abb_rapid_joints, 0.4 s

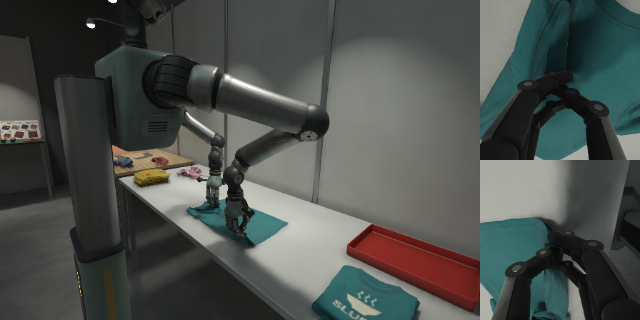R joints 73 43 -122 126 -57 -42 -15, 320 -192 68, 13 0 -99, -99 0 -13, 0, tips 0 -9 143, 23 -7 141, 0 7 149, -23 -9 142. L joints 74 28 -111 98 -62 -11 12, 420 111 61, -10 -7 -99, 82 56 -12, 0, tips 0 3 144, 23 8 141, 0 -12 150, -23 8 141. Torso joints 879. Base. Camera -220 -789 533, 65 72 -22, 74 -67 1
T_ROB_R: MoveAbsJ [73.2,42.9,-121.6,125.8,-57.1,-41.9,-14.7], vmax, fine, tool0;
T_ROB_R: g_MoveTo 0.0;
T_ROB_R: Set_thumb [0.0,-8.7,143.2];
T_ROB_R: Set_index [23.0,-7.3,141.3];
T_ROB_R: Set_middle [0.0,7.5,148.5];
T_ROB_R: Set_ring [-23.0,-8.9,142.4];
T_ROB_L: MoveAbsJ [74.5,28.0,-111.2,98.0,-61.9,-10.7,12.2], vmax, fine, tool0;
T_ROB_L: g_MoveTo 0.0;
T_ROB_L: Set_thumb [0.0,3.4,143.8];
T_ROB_L: Set_index [23.0,7.9,141.5];
T_ROB_L: Set_middle [0.0,-12.3,150.0];
T_ROB_L: Set_ring [-23.0,8.1,141.4];
Set_torso [879.5];
Set_base [0.0,0.0,0.0];

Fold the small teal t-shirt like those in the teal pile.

T_ROB_R: MoveAbsJ [74.6,43.9,-121.0,127.1,-56.8,-46.0,-15.3], vmax, fine, tool0;
T_ROB_R: Set_thumb [0.0,8.8,132.7];
T_ROB_R: Set_index [23.0,-7.0,141.3];
T_ROB_R: Set_middle [0.0,-11.4,140.0];
T_ROB_R: Set_ring [-23.0,-11.0,141.2];
T_ROB_L: MoveAbsJ [75.1,28.8,-110.3,98.6,-63.4,-14.1,19.3], vmax, fine, tool0;
T_ROB_L: Set_thumb [0.0,-16.2,131.8];
T_ROB_L: Set_index [23.0,8.6,140.6];
T_ROB_L: Set_middle [0.0,10.9,140.4];
T_ROB_L: Set_ring [-23.0,8.4,141.2];
Set_base [0.0,0.1,0.0];
